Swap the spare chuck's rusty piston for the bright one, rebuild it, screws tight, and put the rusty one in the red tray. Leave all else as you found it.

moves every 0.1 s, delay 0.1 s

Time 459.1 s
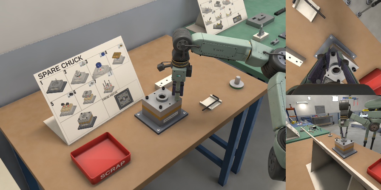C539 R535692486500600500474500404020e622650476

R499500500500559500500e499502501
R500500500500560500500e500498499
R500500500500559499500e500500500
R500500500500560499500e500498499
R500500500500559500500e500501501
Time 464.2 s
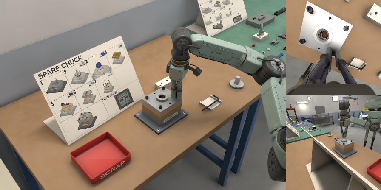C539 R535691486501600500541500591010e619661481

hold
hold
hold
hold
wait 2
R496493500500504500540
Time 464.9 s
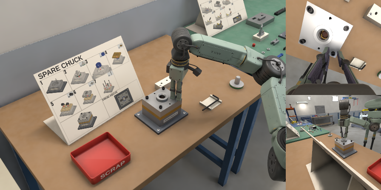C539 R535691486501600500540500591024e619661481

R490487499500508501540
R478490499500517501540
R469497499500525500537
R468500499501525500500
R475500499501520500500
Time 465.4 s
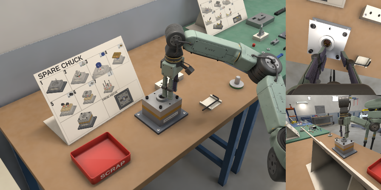C539 R526688486500600499561500579048e611657480

R487500500501511501500
hold
hold
R500500500500500500500
hold
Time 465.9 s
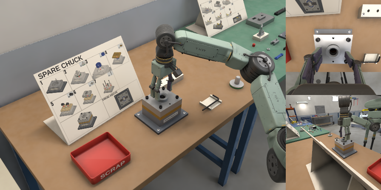C539 R519688485500600501575500566068e605656479

R500501500
R500505500
R500510501499500500500
R500512501
R500511500
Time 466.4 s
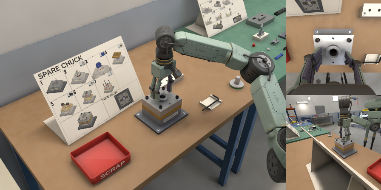C539 R519690485500600500575500566068e605657479

R500506499
hold
hold
R500500500500499500460
R500500500500499500460
R500500500500500500460
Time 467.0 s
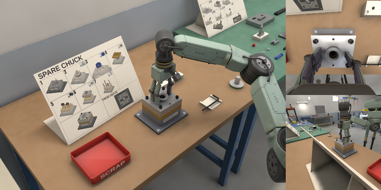C539 R519693485500600500574500567068e605658480

R500500500500500500460
R500500500500500500460
R500500500500500500460
R500500500500500500490
R500500500500500500490
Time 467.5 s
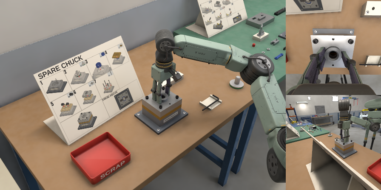C539 R519693485500600500574500567048e606658480

R500499500500500500490
R500498500
R500497500
R500495500
R500494500
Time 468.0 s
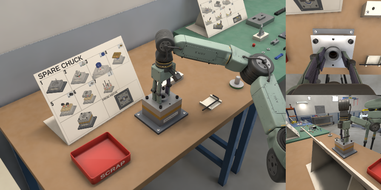C539 R519693485500600500574500567048e606658480

hold
hold
hold
R500485500
R500473500
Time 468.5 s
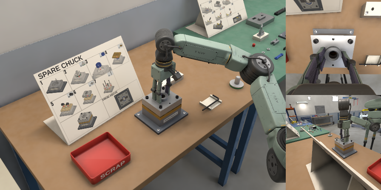C539 R519692486500600500574500567048e605658480

R501463500
R503458502
R512465513e502483492
R522477524e513490497
R530490534e521498501
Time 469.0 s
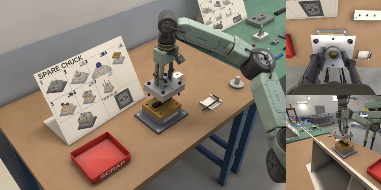C539 R523675489500600500574500567048e603650476

R533496537
R535497539
R534499538
R531508535
R528520531
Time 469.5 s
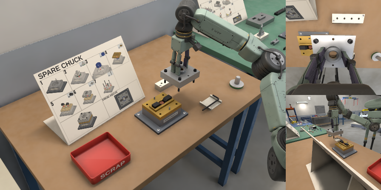C539 R540675510500600499574501567048e615652477

R519534520
R510543509
R503543502
R501537500
R500527499
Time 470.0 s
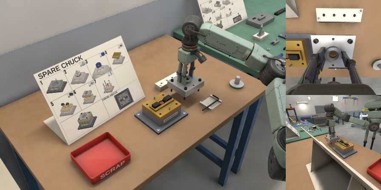C539 R547696518500600500574500567048e625662481

R500518499
R500512499
R500512499
R500512500
R501511500
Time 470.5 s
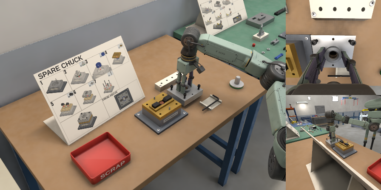C539 R547707517500600500574500567048e627669483

R501505499
hold
hold
R500497500
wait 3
R500500500500500500520
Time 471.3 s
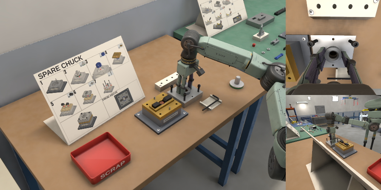C539 R548710518500600500574500567048e628670483

hold
hold
hold
hold
hold
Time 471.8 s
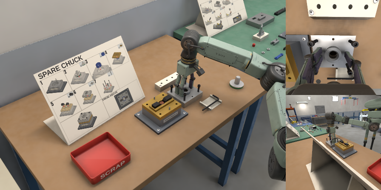C539 R547709518500600500574500567068e628670483

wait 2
R500488500
R500476500500501500500
R498466497500504500500
R494464493500509500482
R487474486500519499500
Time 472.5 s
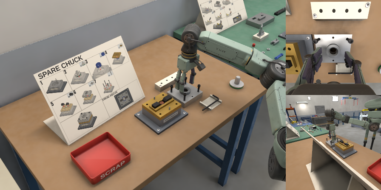C539 R547701517500600500576500565068e626666482

R482487480500528499500
R479495476500534500500
R478499476500534501500
R478500476500534500500
R478500475500535500500
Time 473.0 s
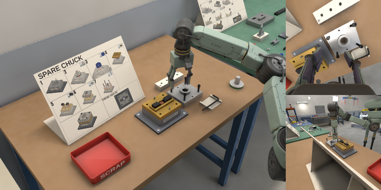C539 R538693507500600500598500520063e620659480

R479500476500535500500
R478500475499535501500
R478500476500534501500
R479500476500534500500
R481500478500531500500
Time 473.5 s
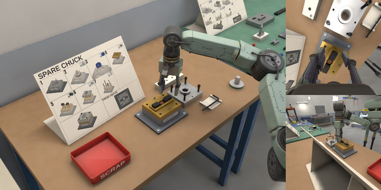C539 R526693493500600500590500456050e612653478

R483500481500527500500
R490500488500517500500e492499499
R497500497
hold
hold
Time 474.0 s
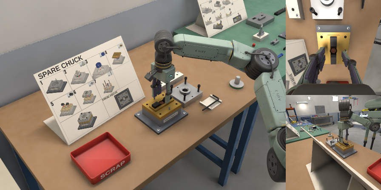C539 R519693485501600500566500425050e607650476

R500507499499500501500
R500514499
R500517500500499501500
R500515500
R501509500500500500500
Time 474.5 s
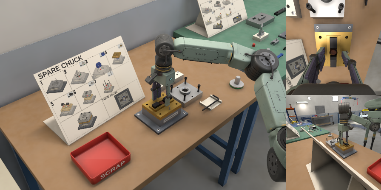C539 R519698485500600500567500425050e608653478

R501503500
hold
R500499500500500500460
R500500500500500500460
R500500500500500500460
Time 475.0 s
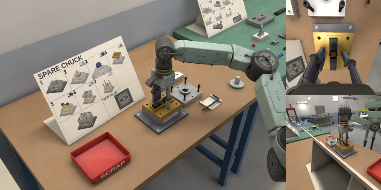C539 R519700485500600500567500425049e608654478

R500500500500500500460
R500500500500500500460
hold
hold
hold
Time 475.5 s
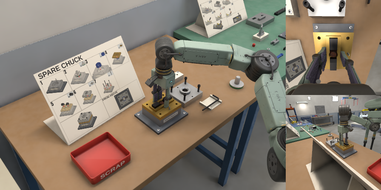C539 R519700485500600500567500425040e608654478

hold
hold
R500488500
R499476500
R497465498
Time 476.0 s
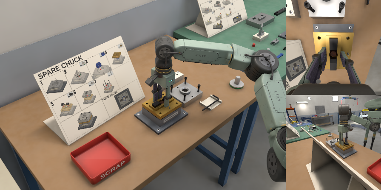C539 R519698485500600499567500425039e608653478

R493460494
R479470485
R466484477
R458495471
R457497470
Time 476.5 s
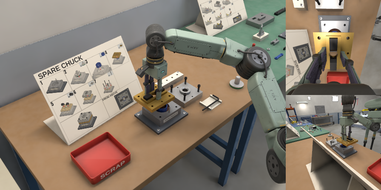C539 R508685478500600499567499425039e598647473

R457498469
R459502471
R465516476
R474530482
R486541490
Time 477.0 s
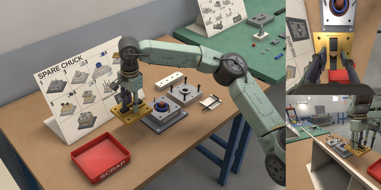C539 R487690463500600500567500425039e576649466

R495544496
R500536500
R501526501
R501517500
R501513500
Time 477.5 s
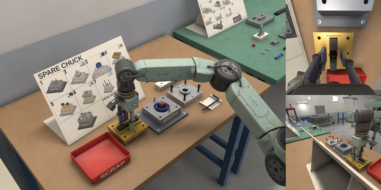C539 R484710461500600500567500425039e574658470

R500506500
hold
hold
R501500500500500500510
hold
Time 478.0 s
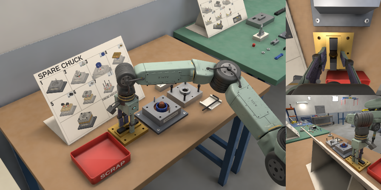C539 R484713461500600500567500425039e574660471

hold
hold
R500501500
hold
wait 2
R500490500
